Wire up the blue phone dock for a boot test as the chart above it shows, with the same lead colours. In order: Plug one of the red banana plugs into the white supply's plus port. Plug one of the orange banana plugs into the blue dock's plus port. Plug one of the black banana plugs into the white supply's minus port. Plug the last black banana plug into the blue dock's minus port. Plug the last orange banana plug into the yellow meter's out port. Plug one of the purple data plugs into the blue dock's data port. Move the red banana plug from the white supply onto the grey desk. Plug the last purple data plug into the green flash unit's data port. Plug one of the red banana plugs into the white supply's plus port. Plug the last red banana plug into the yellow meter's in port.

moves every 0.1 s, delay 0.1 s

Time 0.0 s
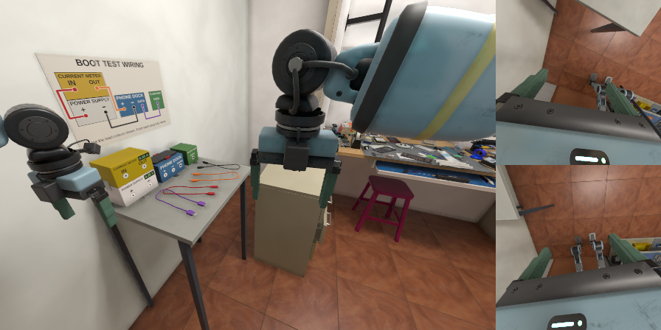C528 R525554314500600499598500481110e587512270 L417575323500600500598500479110e373519259 E512528

hold
B503500500
B511499500
B521498500
B532497500
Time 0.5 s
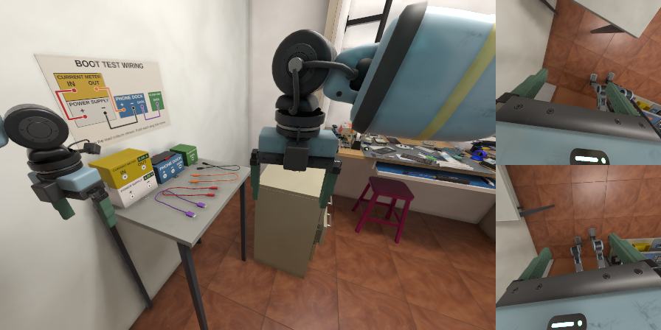C527 R525554314500600500598500481110e587512271 L417575323500600500598500479110e373519260 E512528

B542496500
B550496500
B557495500
B562495500
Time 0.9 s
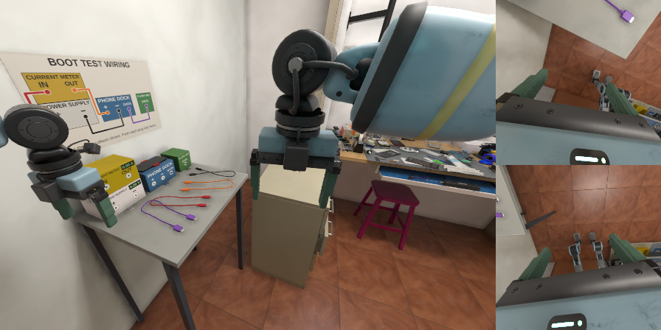C528 R525554314500600499598500481110e586512267 L417575323500600500598500479110e372519257 E512528

B565494501
B566494501
B567494500
B565495500
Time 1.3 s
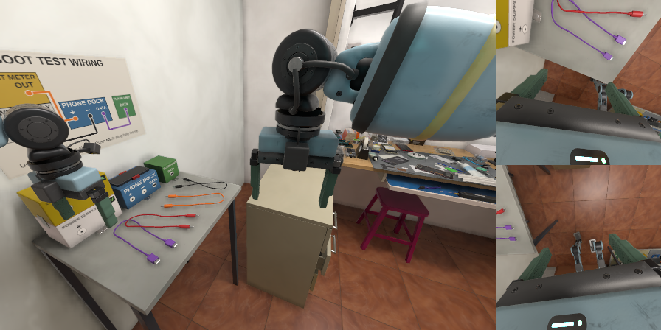C528 R525554314500600499598500481110e586512266 L417575323500600500598500479110e371519256 E512528

B562495500
B557495500
B550495500
B541496500
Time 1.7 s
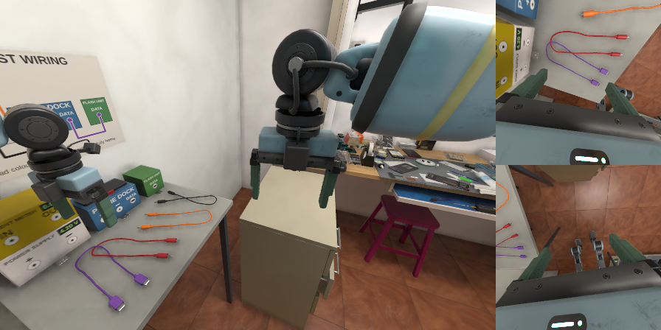C528 R525554313500600499598500481110e586512267 L417575323500600500598500479110e372519256 E512528

B532497500
B522498501
B512499501
B504500502
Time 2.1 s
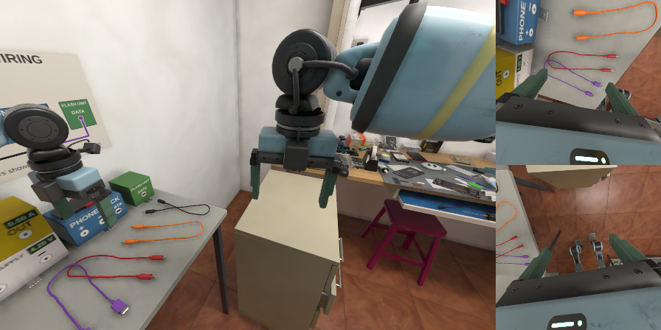C528 R525554313500600499598500481110e587512269 L417575323500600500598500479110e372519259 E512528

B502498506
B503495514
B507492522
B510489530
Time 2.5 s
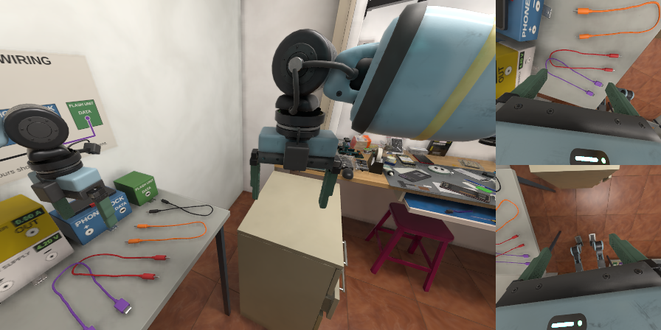C528 R525554314500600499598500481110e587512269 L417575323500600500598500479110e373519260 E512528

B512486537
B513484544
B515483550
B518481556
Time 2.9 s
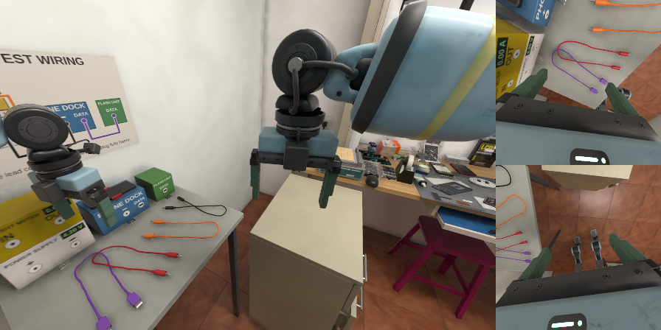C528 R525554314500600499598500481110e587512268 L417575323500600500598500479110e373519261 E512528

B520478562
B521476567
B522475571
B523475574
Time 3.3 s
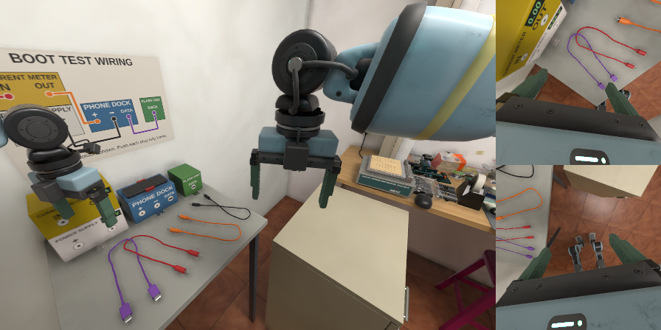C528 R525554314500600499598500481110e587512267 L417575323500600500598500479110e373519262 E512528

B524474578
B525472581
B526472582
B527471584
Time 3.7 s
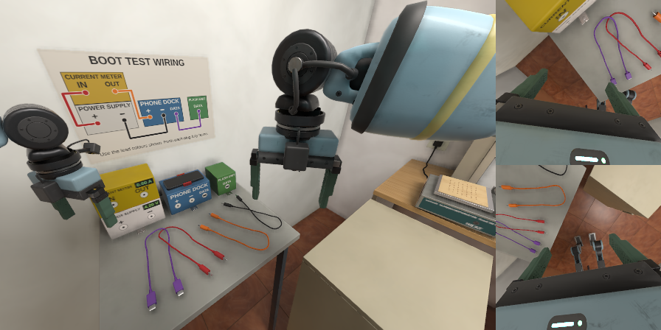C528 R525554314500600499598500481110e587512266 L417575323500600500598500479110e373519262 E512528

B527471585
B526472583
B526472583
B525472580
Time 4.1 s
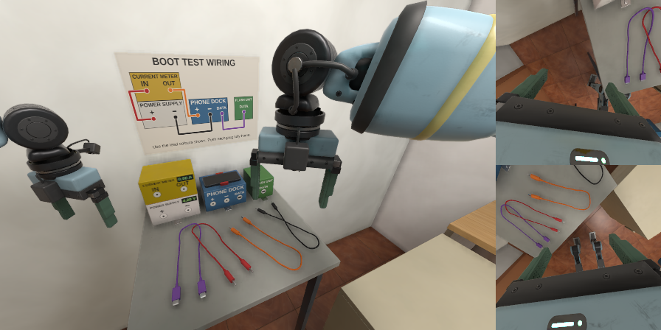C528 R525554314500600499598500481110e587512266 L417575323500600500598500479110e373519262 E512528

B525473578
B524475574
B522476572
B520477567
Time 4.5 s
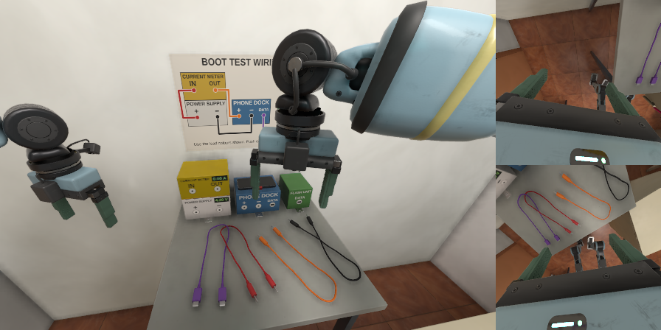C528 R525554314500600499598500481110e587512267 L417575323500600500598500479110e373519262 E512528

B519478562
B517480556
B515482550
B513485544
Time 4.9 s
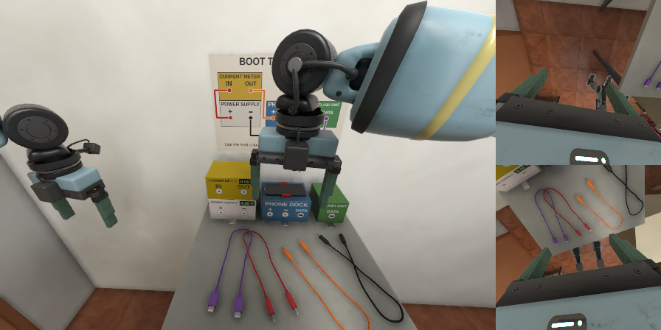C528 R525554314500600499598500481110e587512267 L417575323500600500598500479110e372519261 E512528

B511487537
B509489529
B507492522
B505495515
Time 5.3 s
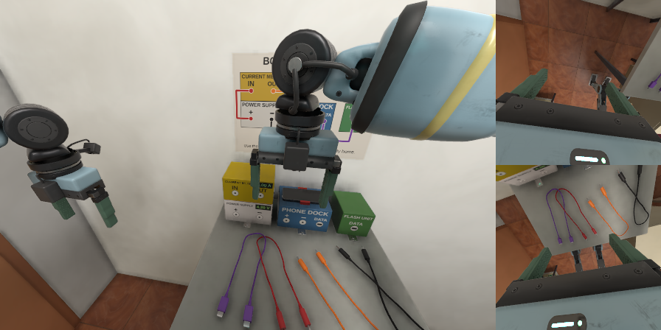C528 R525554314500600499598500481110e587512269 L417575323500600500598500479110e372519260 E512528

B502498507
hold
hold
hold
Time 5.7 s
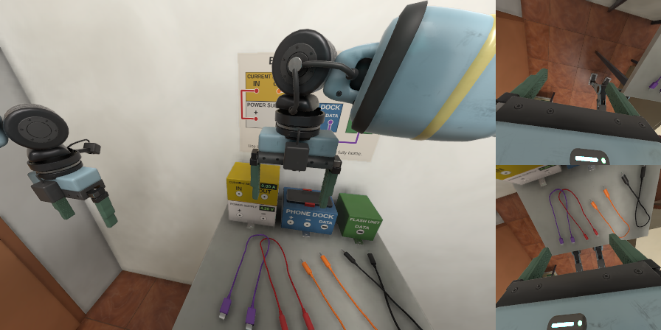C528 R525554314500600499598500481110e587512270 L417575323500600500598500479110e373519259 E512528

hold
hold
E492512
E474538
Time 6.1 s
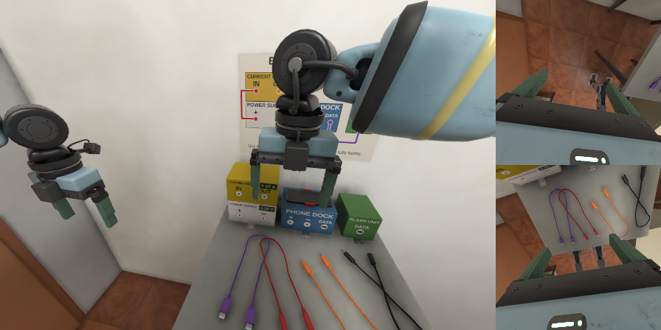C528 R525554314500600499598500481110e587512270 L416575323500600500598500479110e372519259 E512528

E453568
E441586
E444582
E461556
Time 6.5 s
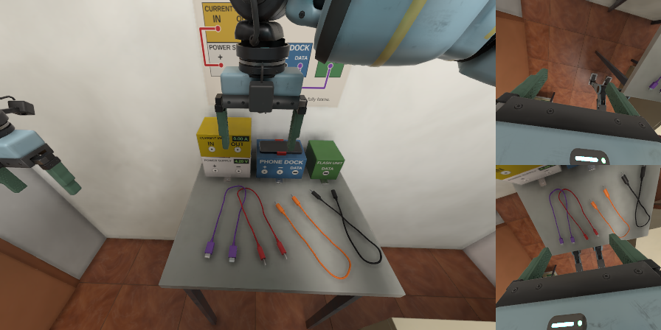C543 R508547318500600499600500499110e577506286 L400568307500600500600500498110e369513236 E501544

hold
hold
hold
hold
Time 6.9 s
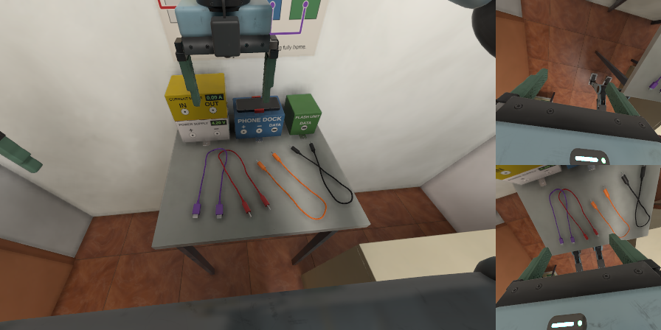C552 R499544319500600499600500509110e571503295 L393565298500600500600500508110e368510224 E495552

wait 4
L499500499
L497500498500501499500
L496500496501502499500
L495501495501503499500e497504492
L494502494501503498500e498502491
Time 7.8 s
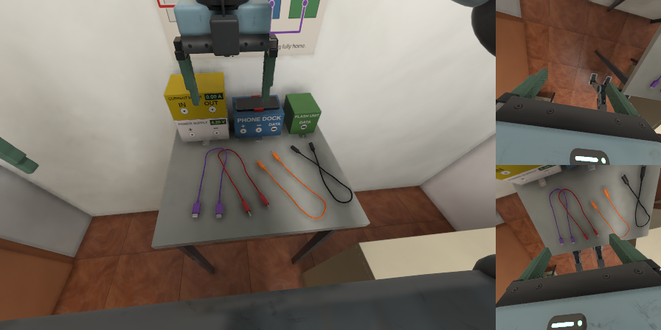C552 R499544319500600499600500509110e571503295 L392565297501600501600499506110e368511223 E495552

L494502494501504497500e497505490
L493502493501505497500e496508489
L493503492501506497500e495510488
L494504491502507497500e495512487
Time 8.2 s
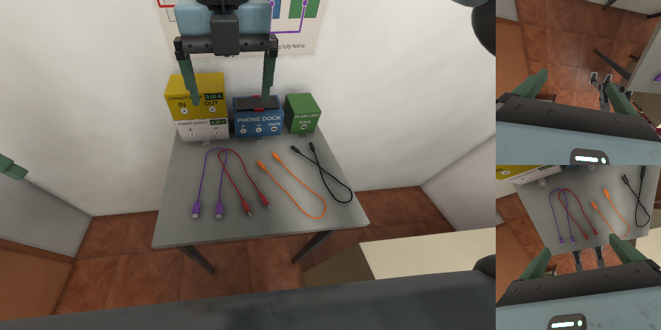C552 R499544319500600499600500509110e571503295 L389566294505600502600495500110e366513218 E495552

L496506492502508496500e495514487
L497507492503509495500e495517487
L499508493503510495500e495519488
L502509494504511494500e495522489
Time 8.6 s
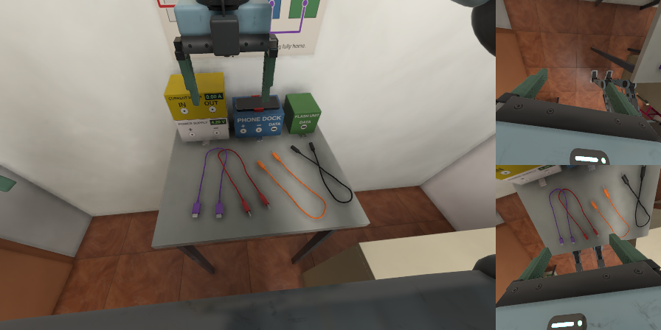C552 R499544319500600499600500509110e571503295 L387568291510599504599490490110e364520213 E495552

L505510495504513494500e496522492
L508511496504515494500e497522495
L511512498505516494500e497526496
L515511501506517493500
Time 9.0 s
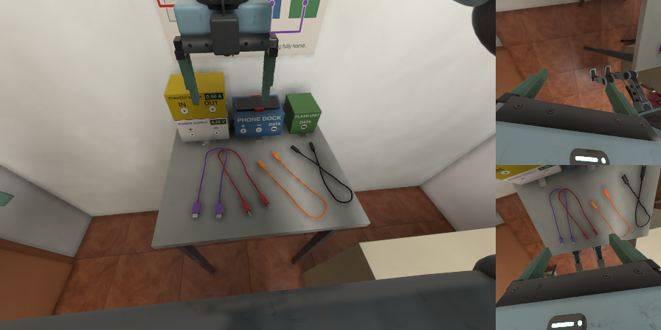C552 R499544319500600499600500509110e571502295 L388572288521597508593482469110e362529209 E495552

L519510504507519493500
L523511505507521493500e499527508
L526508507508522494500e501528513
L531505510510525494500e502528517
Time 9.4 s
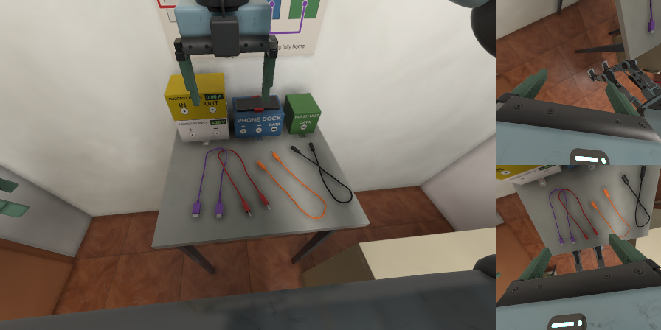C552 R499544319500600499600500509110e571503295 L396577289533594509579478443110e361541210 E495552

L534504511510526495500e503525519
L536502511510526495500e505523524
L538499510510526496500e506519526
L540498509510526496500e507514528
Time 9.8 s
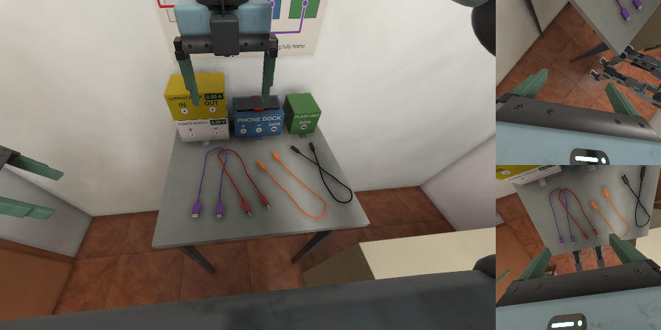C552 R499544319500600499600500509110e571503295 L410579294544589508549483415110e363552219 E495552

L541496507509526496500e508510530
L541495505507525497500e509508531
L540494504506525498500e511504534
L539493502506525499500e511499533
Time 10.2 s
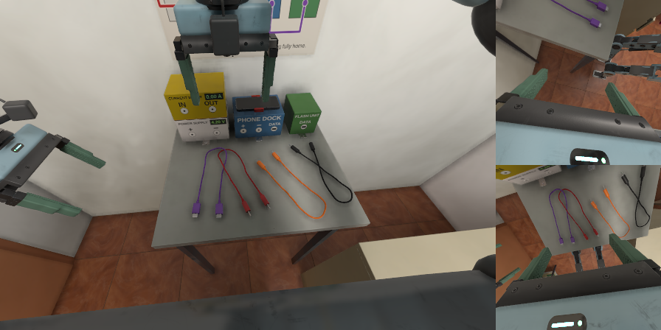C552 R499544319500600499600500509110e571503295 L428578297551586501512494401110e367557232 E495552

L536492500506524500500e512495532
L535492498506523501500e513491532
L532492497505523502500e513489530
L529492496505522503500e514487529
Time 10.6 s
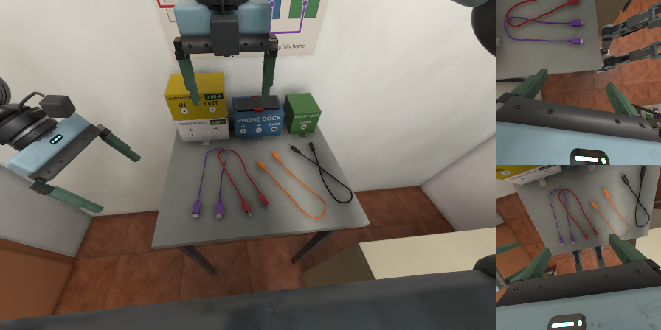C552 R499544319500600499600500509110e571503295 L444574297549587490476502403110e372555247 E495552

L525492495505521503500e514485526
L522493494504520504500e514483524
L520494494504519505500e514482522
L517495495504517505500e513481519
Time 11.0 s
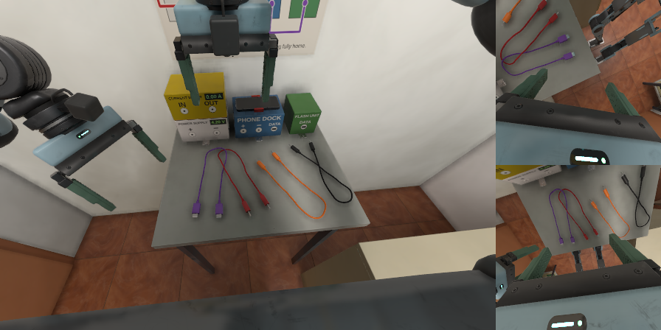C552 R499544319500600499600500509110e571503295 L455571295539590481445507417110e378549259 E495552

L514496495503516505500e513481517
L511496495503514505500e512481514
L509496495503512505500e511484512
L507497496502511505500e511485511
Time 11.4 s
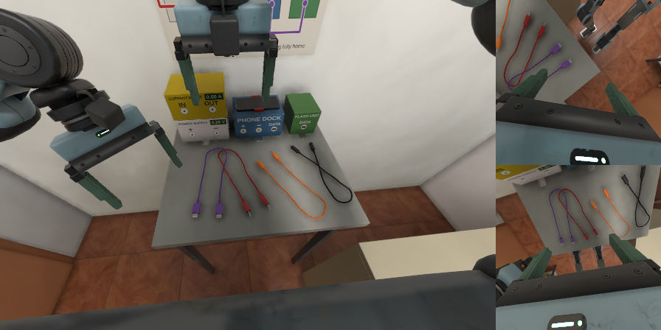C552 R499544319500600499600500509110e571503295 L462569292527594478426505433110e384541266 E495552

L506497497502510505500e508485508
L504497498502508504500e507487506
L503498498501506503500e506491505
L502499498500505502500
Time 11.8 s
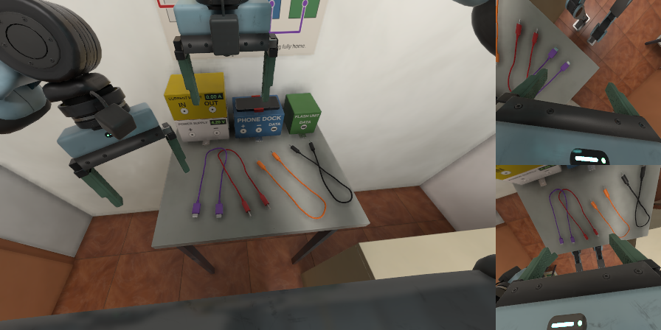C552 R499544319500600499600500509110e571503295 L464568291517596478417502444110e388534270 E495552

L501499499500503502500
Le502495501
hold
hold
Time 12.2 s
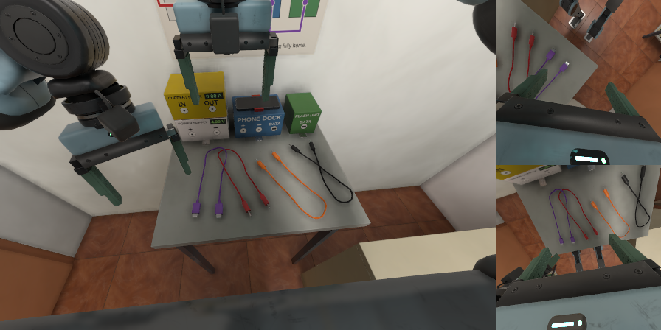C552 R499544319500600499600500509110e571502295 L465567290513597477414500449110e390532271 E495552

hold
hold
R514500500501497500500 L513507501498501498460
R530500499503493500500 L527514503496502497460
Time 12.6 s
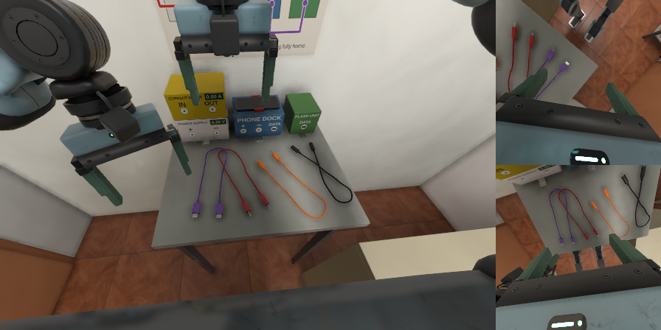C552 R499544319500600499600500509110e571503295 L465568290513596477414500449110e390532271 E495552

R542501500504490501500 L539519506494503497460
R547501500504489501500 L544520507493502496460e534512524
R548501499504488501500 L545521506493502496460e535512522
R548501499505488501500 L545520506494502496462e536514520
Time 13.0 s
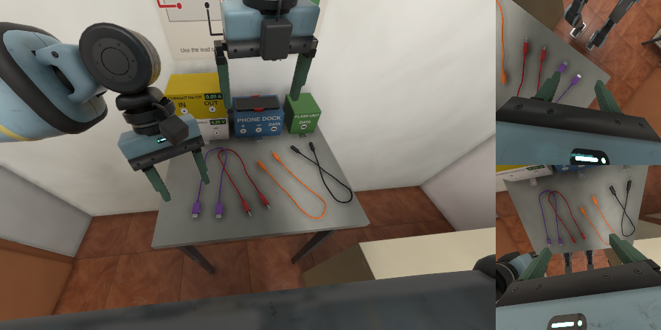C552 R515545319499600505597500522110e588504293 L480575292517593469413500452058e401537280 E495552

R548501499504489501500 L545522506493503496500e538518518
R548501499504489501500 L543522506492503495500e538519515
R548501499504489501500 L536524505492502495500
R546501499504489501500e542512477 L526523504493502496500
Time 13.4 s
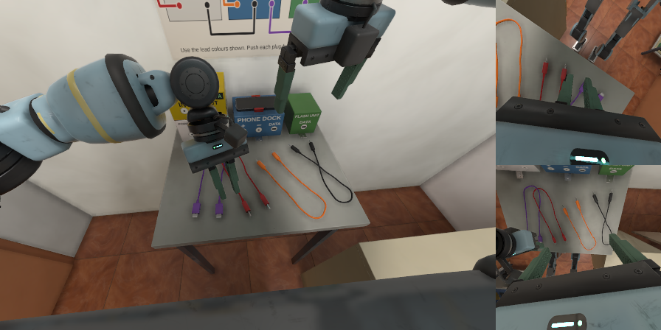C552 R536545318495599511592500539110e609508287 L499584295521588457411500455020e417544288 E495552

R538501499503491501500e535510478 L515518502
R528501499502495501500 L507512501
R515501500500498500500 L502507501
R505500500 L500504501500500500500
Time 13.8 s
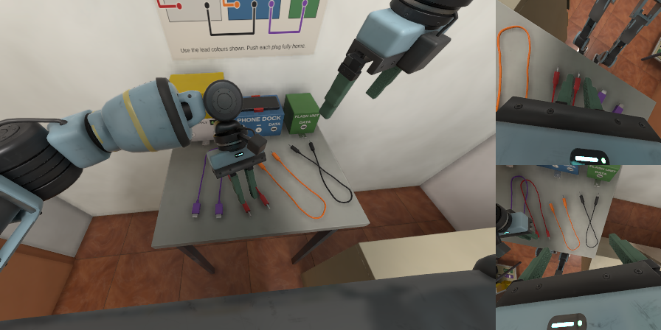C552 R553545318491598515586500551110e624514278 L507592296523584451410500457020e425550290 E495552

hold
R499500500500500500500
hold
hold
hold
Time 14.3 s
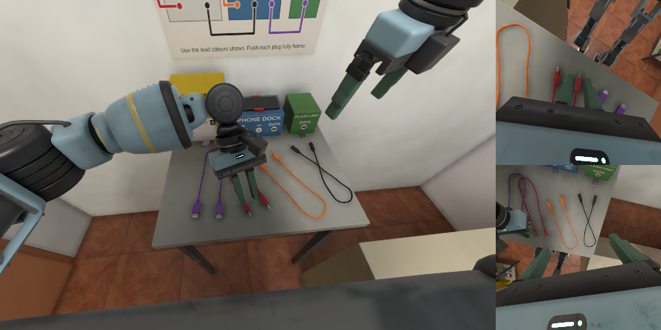C552 R554546318491599515586500551110e625514278 L507593296523584451410500457020e425551290 E495552

L498507500
L496515500
L496519500
L498519501
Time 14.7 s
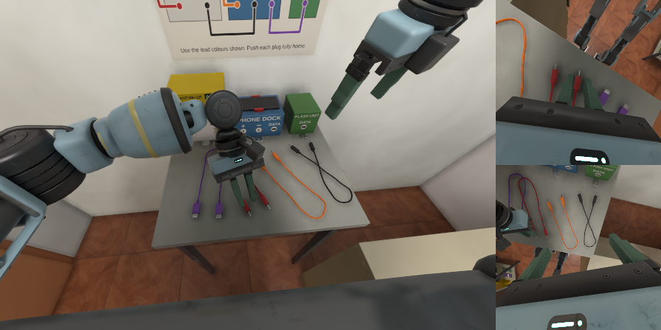C552 R554546318491599515586500551110e625514278 L506597296523584451410500457020e425552289 E495552

L499516501
L499512500
hold
L500502500
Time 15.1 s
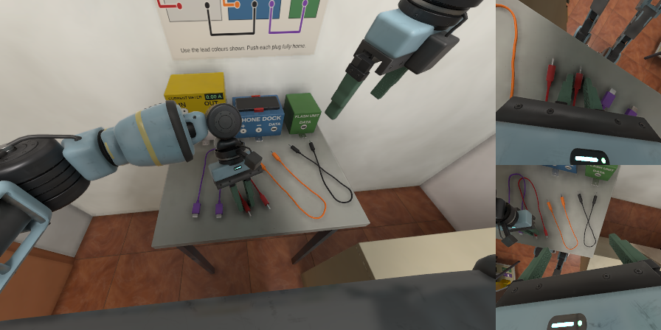C552 R554546318491599515586500551110e625514278 L505604297523584451410500457020e424556288 E495552

L500500500500500500480
hold
hold
hold
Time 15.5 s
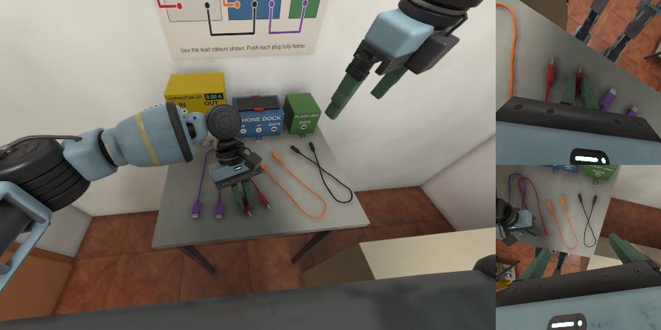C552 R554546318491599515586500551110e625514278 L505604297523584451410500457012e424557288 E495552

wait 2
L499490502500496500500
L497482504500492500500e489489499
L495482506500487499500e483489497
L495488506500483499500
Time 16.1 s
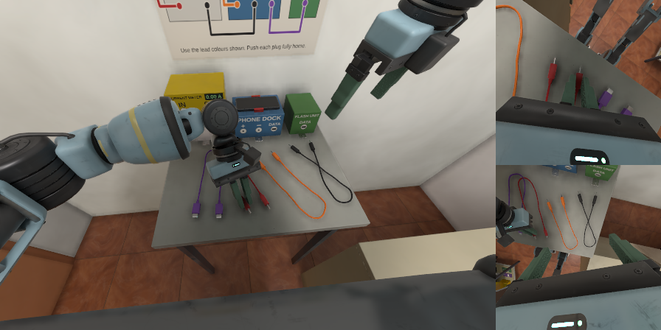C552 R554546318491599515586500551110e625514278 L505600297526584453412500452011e422554288 E495552

L495491507500481500500
L494492508500481500500
L493493509500481500500
L492494509500481500500
